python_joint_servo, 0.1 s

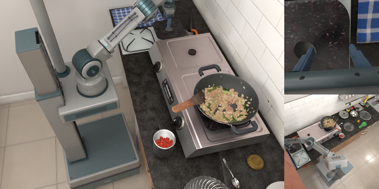R joints -16 63 40 56 -37 73 56, 623 368 62, -1 -1 -100, 10 99 -1, 73. Torso joints 488. Base. Camera 36 -909 1100, 19 58 -79, 95 -32 -1
arm.servo_j([-0.286, 1.095, 0.691, 0.979, -0.637, 1.270, 0.980])
arm.gripper.move(0.073)
torso.move(0.488)
base.move(0.000, 0.000, 0.000)

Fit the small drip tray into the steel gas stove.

arm.servo_j([-0.264, 1.049, 0.714, 1.010, -0.635, 1.295, 0.891])
arm.gripper.move(0.070)
